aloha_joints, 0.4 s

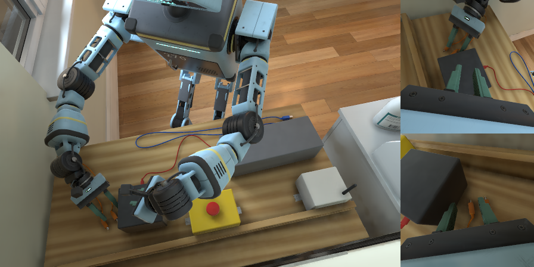R joints 105 17 -79 50 -71 47 -47, 731 -43 46, 32 68 -66, 90 -43 -1, 46. L joints 106 13 -43 48 -94 91 -62, 680 74 168, 1 -67 -74, -100 2 -3, 25. Torso joints 361. Base. Camera 791 357 869, -46 -23 -86, -35 93 -6
[1.856, 0.218, -0.749, 0.846, -1.632, 1.586, -1.083, 0.23, 1.839, 0.300, -1.379, 0.873, -1.244, 0.821, -0.818, 0.41, 0.361, 0.000, 0.000, 0.000]

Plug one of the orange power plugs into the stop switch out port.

[1.856, 0.218, -0.749, 0.844, -1.632, 1.586, -1.084, 0.23, 1.828, 0.299, -1.379, 0.873, -1.246, 0.812, -0.830, 0.41, 0.361, 0.000, 0.000, 0.000]
